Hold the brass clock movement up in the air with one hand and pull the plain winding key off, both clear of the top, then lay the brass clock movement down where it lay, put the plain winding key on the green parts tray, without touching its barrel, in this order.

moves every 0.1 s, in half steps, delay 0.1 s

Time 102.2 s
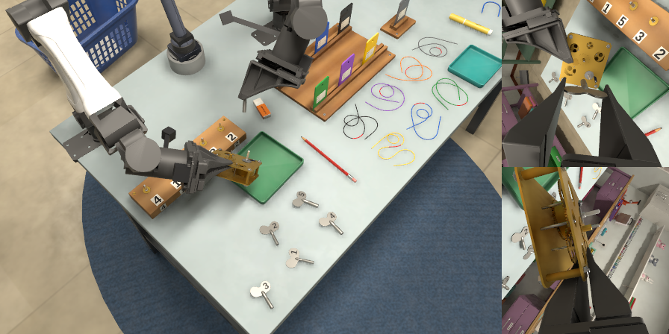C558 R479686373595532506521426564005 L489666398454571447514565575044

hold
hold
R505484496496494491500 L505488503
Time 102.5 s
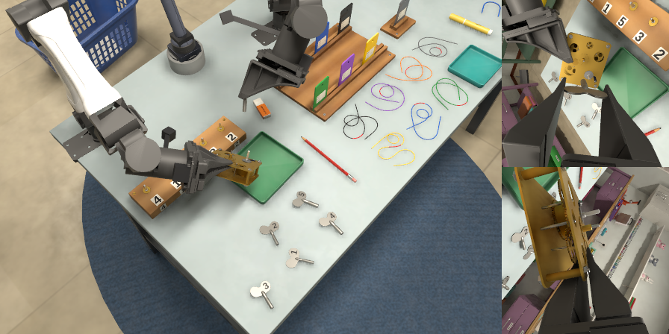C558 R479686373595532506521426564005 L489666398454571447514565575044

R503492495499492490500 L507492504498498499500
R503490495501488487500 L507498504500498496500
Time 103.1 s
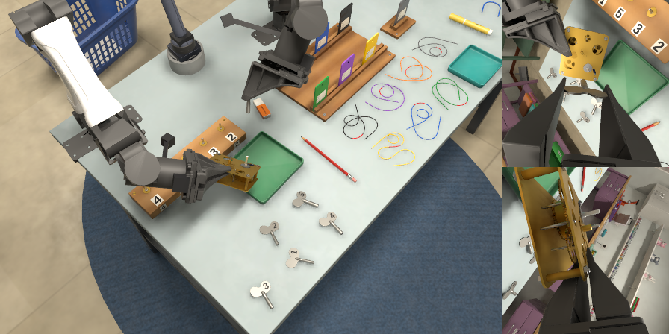C558 R478689371595530508519423561005 L490669398458574447519564574044

R479458444503526479500 L501578487494524462500
R472466433506536478500 L498580487491530456500
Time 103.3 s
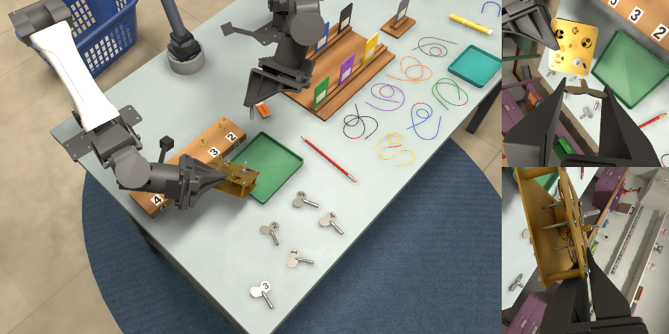C558 R475689365597526499522419555005 L491676397464577447533563570044

R464478426506540478500 L500576488490532453500
R456488424504542477500 L503570488490532453500
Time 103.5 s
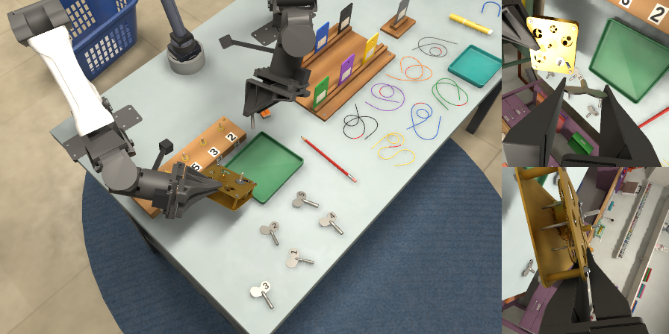C558 R472690359596523486527416547005 L491682396471580448549559564044

R451494425502540476500 L505566487492532454500
R453500441500536477500 L507564488492534454500
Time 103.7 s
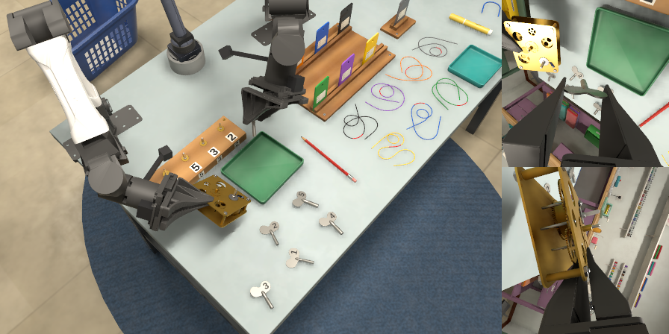C558 R468692353595521476529414541005 L492686395476582448560555559044

R459504455496530479500 L509562489493534452500
R472506472494520483500 L509560492493534452500
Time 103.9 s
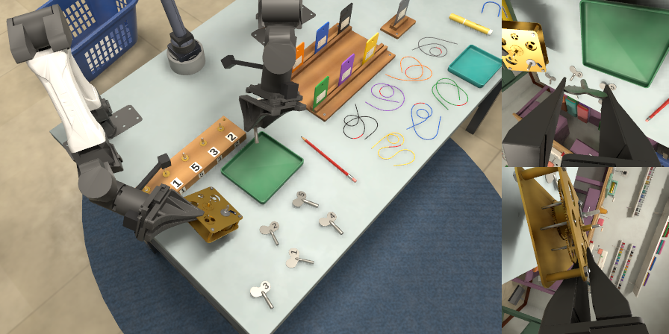C558 R462697348591518463531411533005 L493692394485584447576544548044

R485506482492512486500 L508558493495534453500
R495506488491506488500 L510558494497534452500
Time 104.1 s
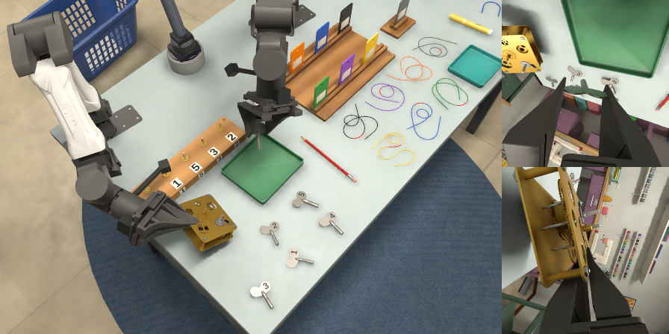C558 R460701347589518459532410530005 L494696393492584447587532538044

R500504493491502492506 L511554493499534453500
R503498488491500495500 L511548493500532456500
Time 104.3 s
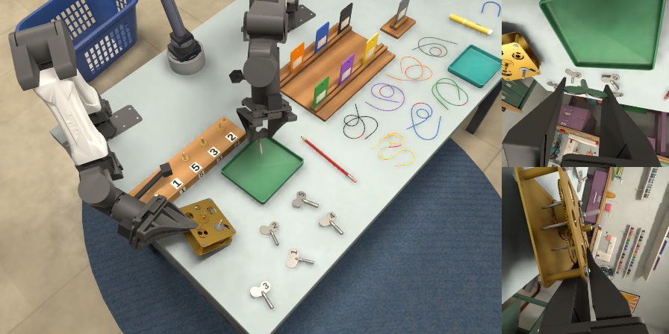C558 R460705347589518458532410529005 L495700393499584446594519528044

R503498483494500499510 L510540494500526463500
R502508480498498503503 L506530497502520473500
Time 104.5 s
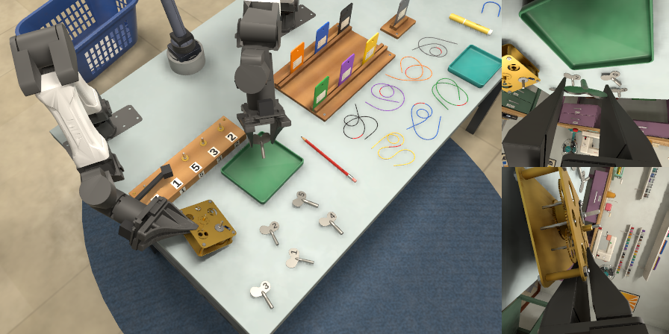C558 R460706346589518458532410529015 L496703392505584446598507519044

R500516484503498506497 L504524498502514480500
R498520487507496508500
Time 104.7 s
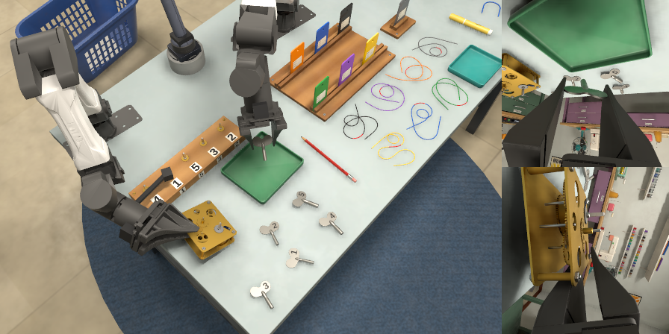C558 R460708345588521458535410527012 L497704392507584445599501515044

R499522490508496509508
R499522490510496510500 L497514501502502497500
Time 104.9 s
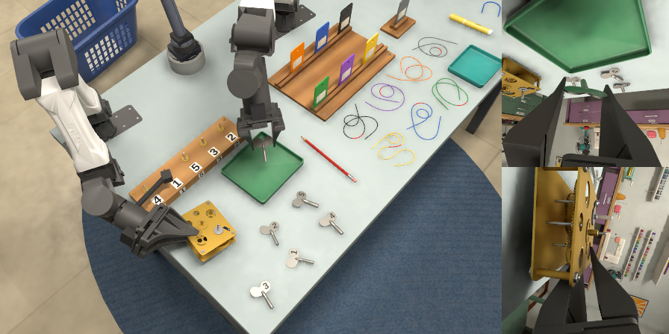C558 R459711345587527459538411524020 L497704392508583445599500514044

R499520490508496509510
R497516489507496508500
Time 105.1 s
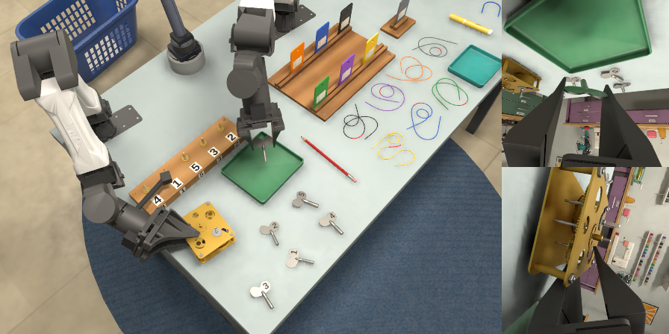C558 R459714344587531461541411521030 L496704392508583445599500514044

R496516491505498507500
R497516494506498506500
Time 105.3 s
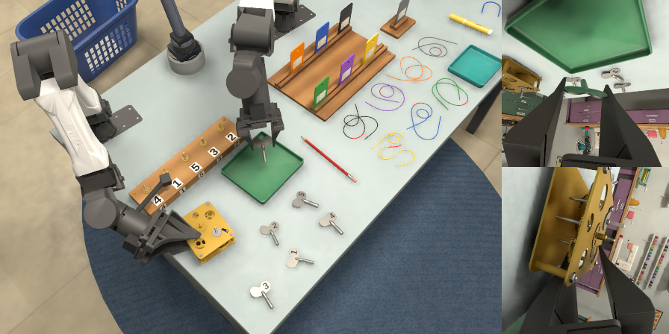C558 R459715343586534462543412520030 L496704392508583445599500514044

R496514495507500504500
R496514495
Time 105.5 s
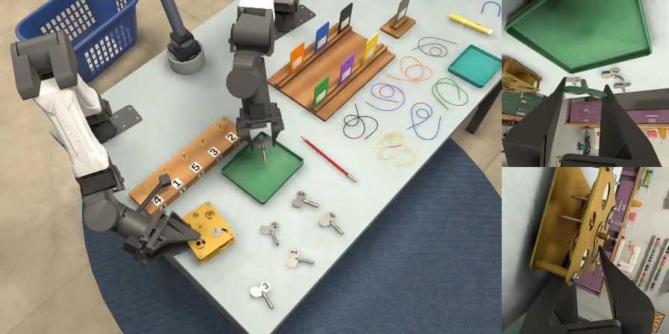C558 R459715343586535463544412520030 L496704392508583445599500514044

hold
hold
hold
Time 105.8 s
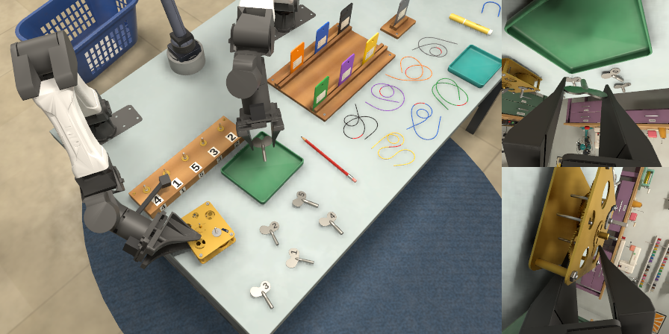C558 R459715343586535463544412520030 L496704392508583445599500514044

R492512498503500502500 L500518500502502497508
R487510495503498502500 L498524499
R483504490 L497534498
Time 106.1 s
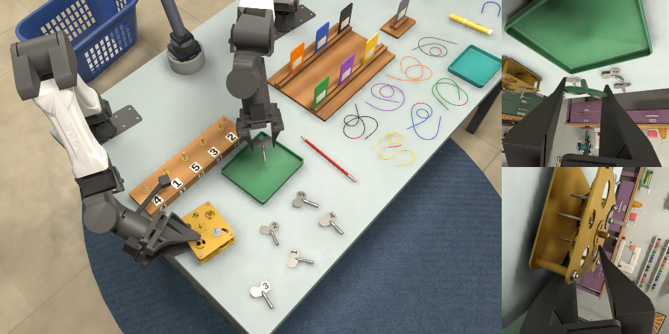C558 R458715343587535464543412520030 L496705392508583446599499513044

R479500484503498502500 L494542499501502498500
R475496476502498501500 L493550500
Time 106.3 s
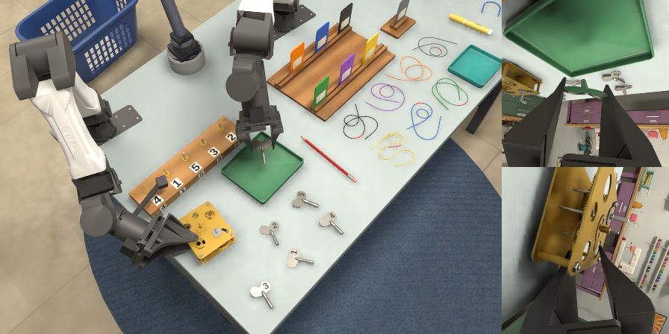C558 R457715342587535465544412519030 L496708391508583445599499513044

R470490471 L494554503501504498500
R468476472497498501500 L494554503
